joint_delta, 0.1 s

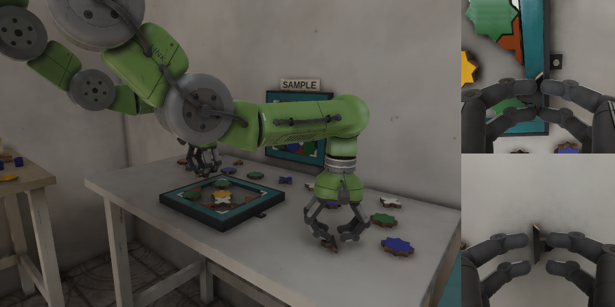R joints 20 5 25 59 145 109 2, 493 -344 25, -1 0 -100, -55 84 0, 17, tips 18 -17 130, 18 17 131, -18 16 131, -18 -16 131. L joints -11 8 29 56 37 -113 -45, 531 116 54, 0 1 -100, 5 100 1, 3, tips 18 10 130, 18 -9 130, -18 -9 131, -18 10 131. Torso joints 844. Base. Camera -76 -592 362, 70 67 -25, 69 -72 -1

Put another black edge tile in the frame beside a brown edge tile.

R500499500501500501500499t500500500i500500500m500501500r500500500 L477526479470487535531497t500495497i500508495m500510494r500490494 B500500500
